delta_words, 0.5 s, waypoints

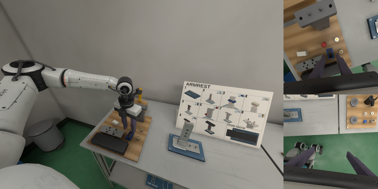R 461 227 -37, 0 100 0, 87 0 -49, 128. L -66 429 338, 0 100 0, 86 0 -51, 44. Base. Head 30 32. Camera 497, 0 53 85, 100 0 0

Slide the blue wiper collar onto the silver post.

R right 0 tipaway 0 L left 2 down 54 ccw 5 B500500500 E499500
